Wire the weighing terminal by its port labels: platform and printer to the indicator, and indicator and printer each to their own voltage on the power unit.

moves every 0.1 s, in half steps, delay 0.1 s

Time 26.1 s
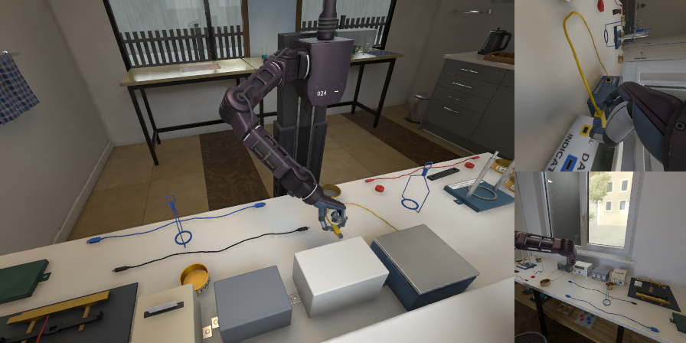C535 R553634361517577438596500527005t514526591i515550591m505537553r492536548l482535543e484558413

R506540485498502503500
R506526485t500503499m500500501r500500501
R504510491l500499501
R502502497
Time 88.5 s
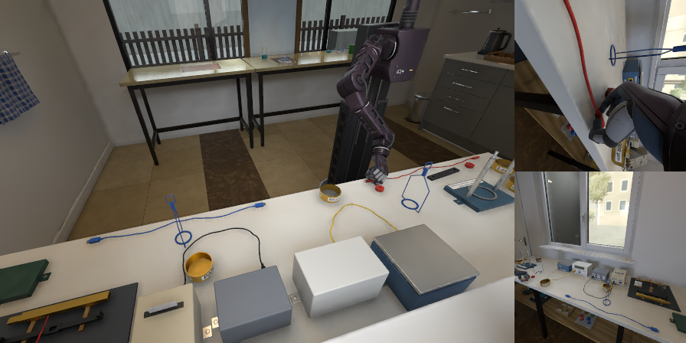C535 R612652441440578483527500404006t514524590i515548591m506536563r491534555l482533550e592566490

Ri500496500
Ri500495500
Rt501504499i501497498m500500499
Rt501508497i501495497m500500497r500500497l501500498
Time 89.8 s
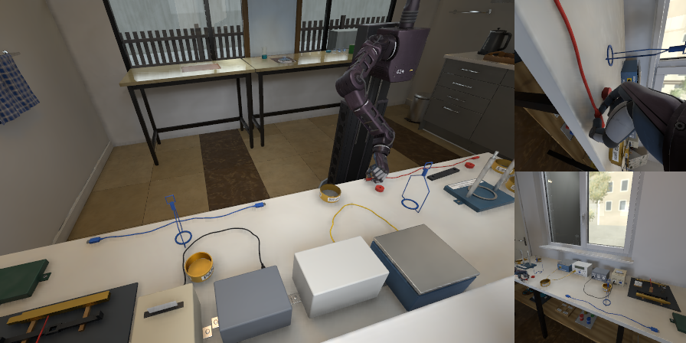C535 R612649441440578483527500404003t515526590i516546591m506537556r492534550l482533546e590564490

R460444487m500501499r500501499e462460520
R436460472e461464524
R423480456l500501500e471476521
R424494441t500502498r500501499e489490509
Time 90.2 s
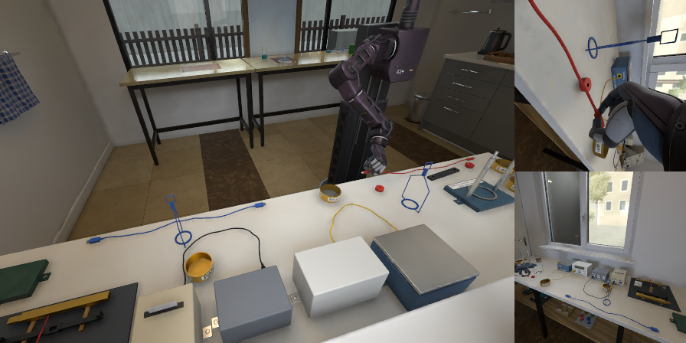C535 R604638438440578483527500404003t515526591i516546592m506537554r492534549l482534544e582556494

R434496431t500503498i501495497l500501499
R450490428t500504497i501494496m500500499
R467490443t500505497i501493496r500501499e510510492
R477492459t500506497i501492495
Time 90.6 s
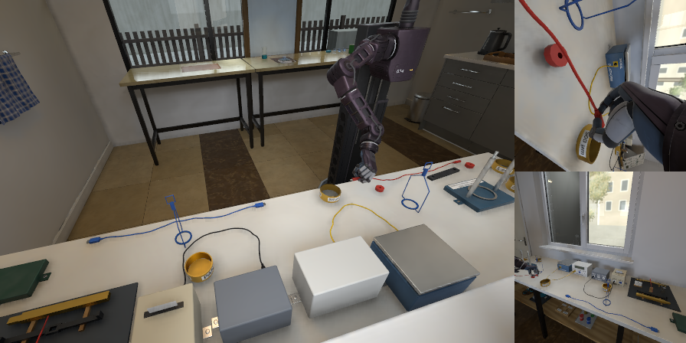C535 R589636422440578484526500404003t515526590i516546591m506538553r492535548l482535543e583555494

R488496482t500507497i501491495
Rt500504498i501494497
Rt500501499i501496498
hold
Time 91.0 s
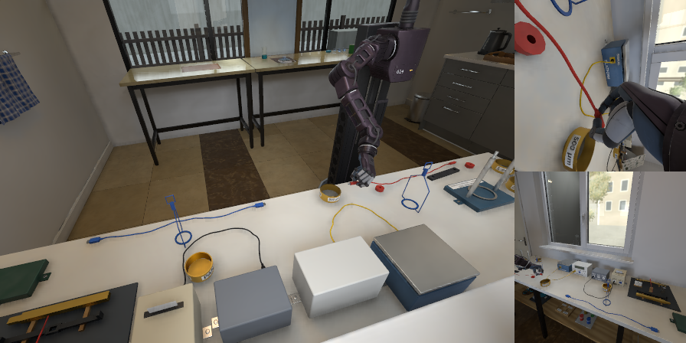C535 R586636418440578484527500404003t514526591i516546592m506537553r492536547l482535543e583556493

Rm500500501
Rr500500501l500500501
B501497500
B502493500
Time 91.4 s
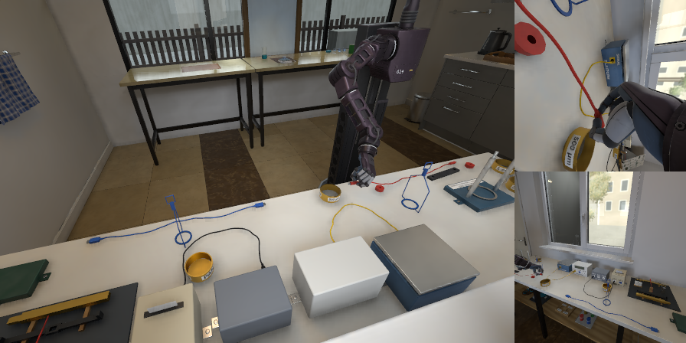C535 R586636418440578483527500404004t515526590i516546592m506537553r492536547l482535543e583556494

B503488500
B504483499
B505478499
B506473499
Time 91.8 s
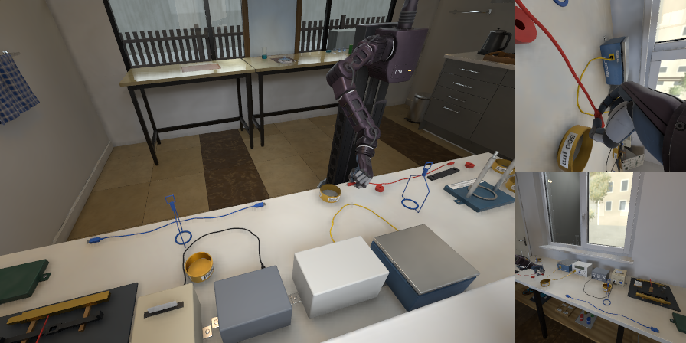C535 R582636416440578483527500404004t515526590i516546592m506537554r492536548l482535544e579556491

B507469500
B508464499
B509460499
B510457499
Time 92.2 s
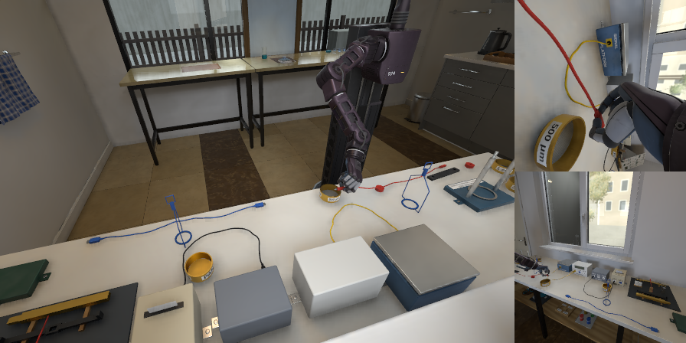C535 R570636410440578484526500404004t515526590i516546592m506537554r492536548l482535544e567556485

B512453499
B512450498
B512447498
B513445499
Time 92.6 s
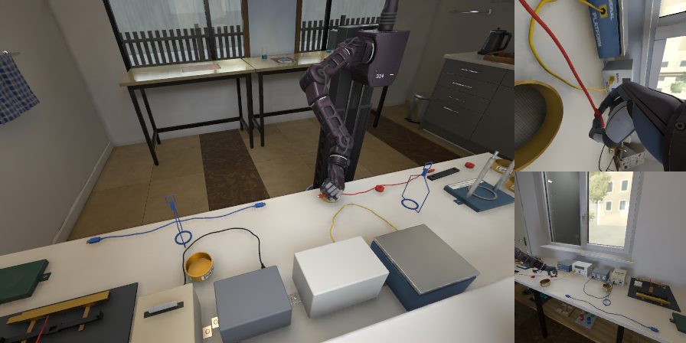C535 R549636399440578484526500403004t515526590i516546592m506537554r492536548l482535544e543556473

B514442499
B514440499
B514439498
B514439498
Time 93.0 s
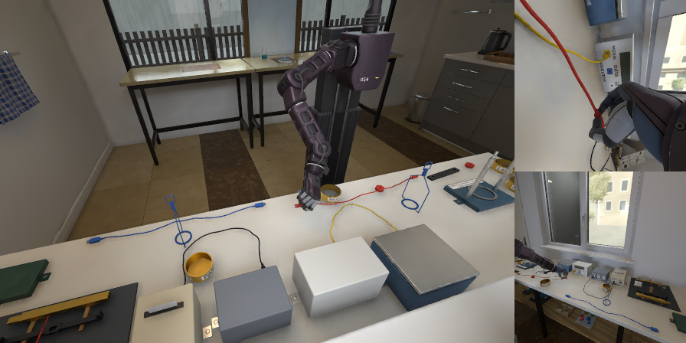C535 R526636387440578484526500403004t515526590i516546592m506537554r492536548l482535544e520556460

R503496502 B515437498
B515437499
B515437498
B514438498
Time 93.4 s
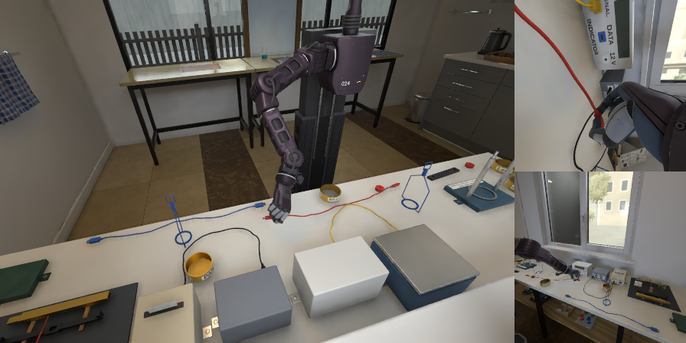C535 R504636376440578484525500403004t515526590i516546592m506537554r492536548l482535544e502556451

B514439498
B514441499
B514442499
B513445499
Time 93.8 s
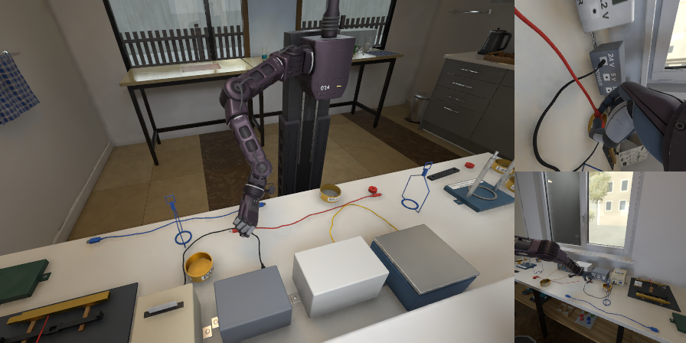C535 R479636363440578485525500403004t515526590i516546592m506537554r492536548l482535544e477556438

B513447499
B512451498
B511453498
B510457499
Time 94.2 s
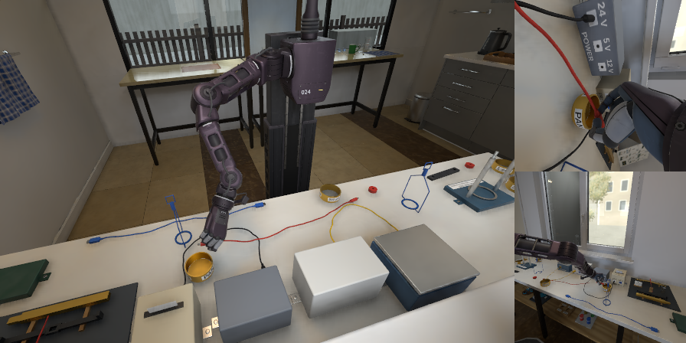C535 R457636352440578485524500403004t515526590i516546592m506537554r492536548l482535544e456556428

B509462500
B508466499
B507469499
B506474499
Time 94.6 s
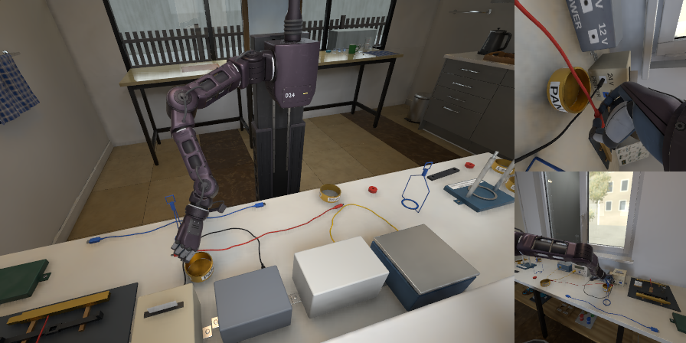C535 R442636344440578485524500403004t515526590i516546592m506537554r492536548l482535544e441556420

B505479500
B504484500
B502488500
B501494499
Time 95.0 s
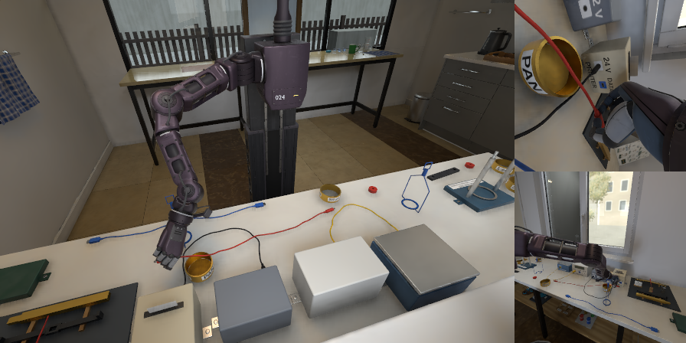C535 R433636340440578485524500403004t515526590i516546592m506537554r492536548l482535544e432556415

hold
hold
hold
hold
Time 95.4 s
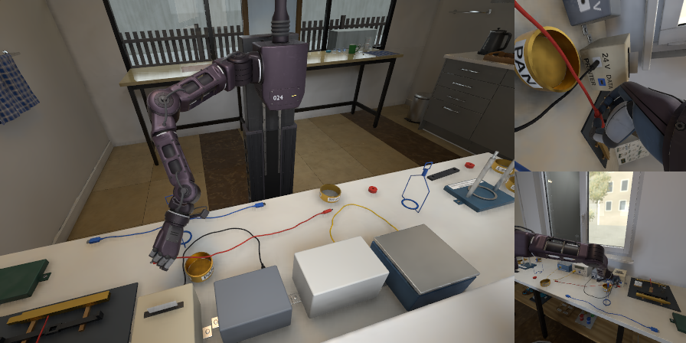C535 R431636340440578485524500403004t515526590i516546592m506537554r492536548l482535544e430556415

hold
R507476500502482501500
R517452500505462503500
R523440502508452503500t499502498
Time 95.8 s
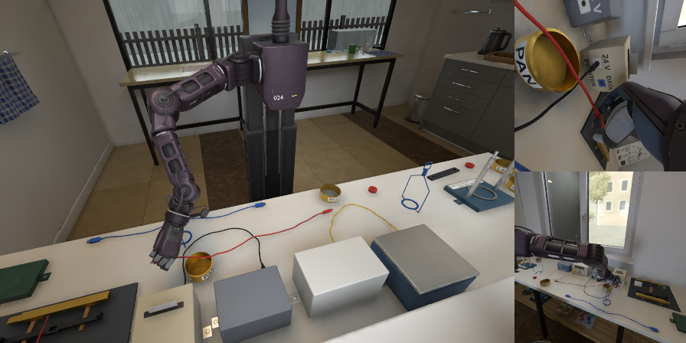C535 R432633339441578481532501405004t515526590i516546592m506537554r492536548l482535544e427553417

R525440503509450504500
R534450504508450503500t499503498i501495497r500500499e477474523
R543462506507450505500t500504498i501494496m500500499l500500499e483486517
R546474508505450506500t500505498i501493496e490486510
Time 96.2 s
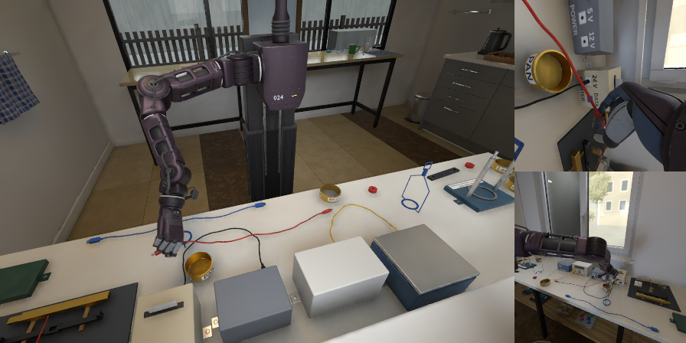C535 R437622339447578467560507421003t514526590i516546592m506537554r492536548l482535544e423547421

R549482510504450508500t500504498e496486502
R555490512504450508500t500503498i501494497e501488498
R560496513506448509500t500502498i501495497e507488490
R557502513506450509500t500501499e513484482
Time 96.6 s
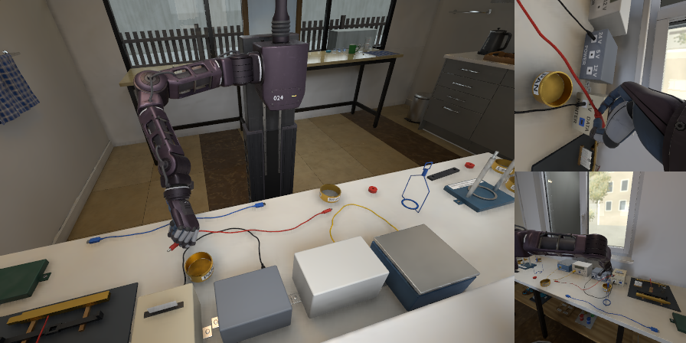C535 R448618340458577452584513448003t514526590i516546592m506537553r492536547l481535543e422544423

R554506511504452508500t500502498
R552510512504452508500t500501499
R552516510501452508500t500502498m500500501
R552530512501450508500e504560498
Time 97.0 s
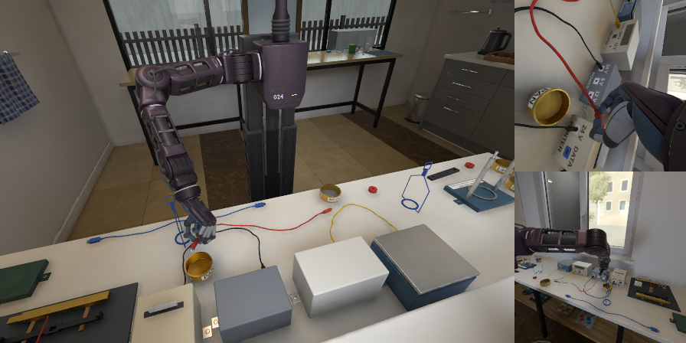C535 R460619342473577442596520481003t514526590i516546592m506537553r492536547l481535543e426540418

R545540512501450508500t500503498e508566496
R537540509500454507500t500504498i501494496e515554489
R530534506498462506500t500505498i502493496m500500499
R517522504498478503500t500504498
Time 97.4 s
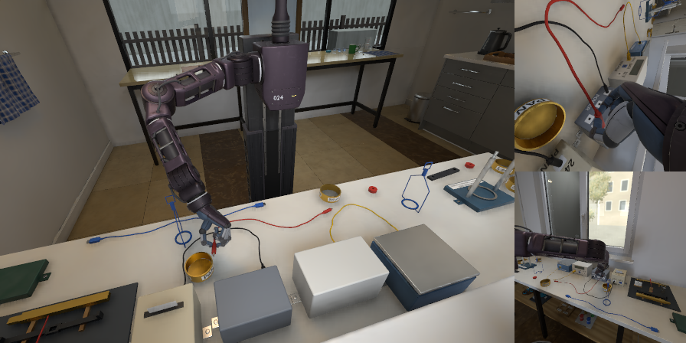C535 R470627344490576436595526516003t514526590i516546592m506537554r492536547l481535543e428552416

R508506503t500501499i501496498
hold
Rm500500501
Rl501500501
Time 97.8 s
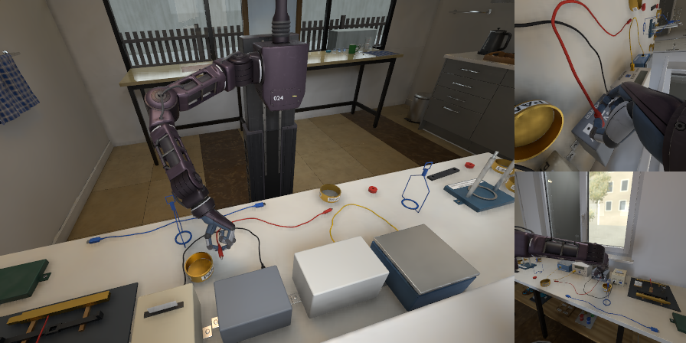C535 R472630344495576435593527525003t514526590i517546592m506537553r492536547l481535543e429555416

R500500500
R504518491502500501500i500497498m500500501r500500501
R508538479
R512550469499498502500t500501499m500500501l500499501
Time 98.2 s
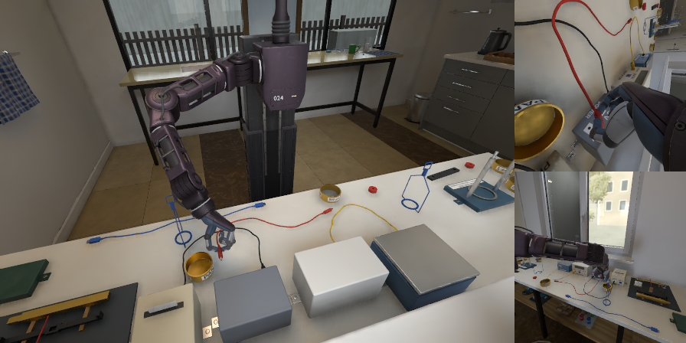C535 R472632343495576435593527525003t514526590i516546592m506537554r492536548l482535544e430556415

R513552468499498502500m500500501r500499501
R512540472
R509524480i500496498
R505510489i500497498
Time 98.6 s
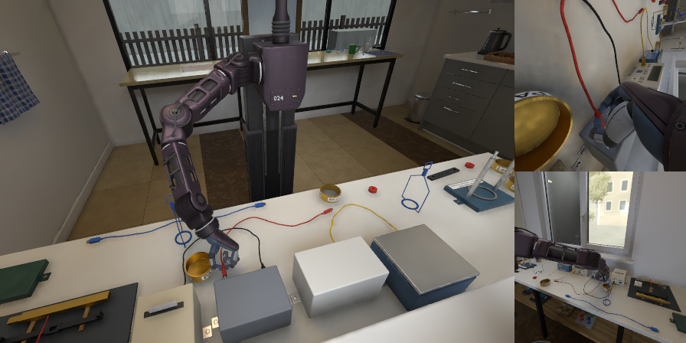C535 R474642336495576435593528526004t514526590i516546592m506537555r492535549l482534544e440566410

R502504497t500500499
Rm500500501
Rr499500501l500500501
hold
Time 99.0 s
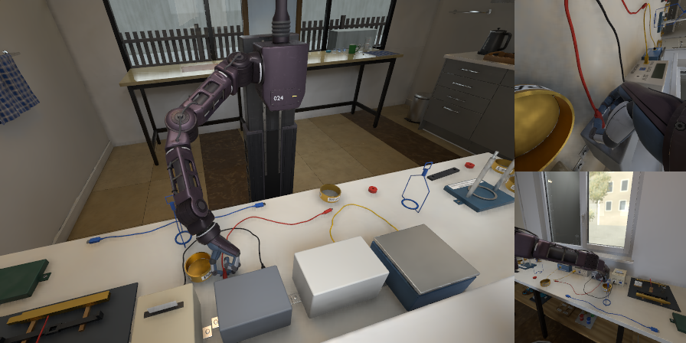C535 R475644334495576435593528526004t514525590i516546591m506537555r492535549l482534545e442568409

hold
R501496498t500502500
R503496495t501503499i501496498m500500499r500500499l501500499
R505498493r500501498l501501498
R505498493502500501500t500504498i501494497m500500498
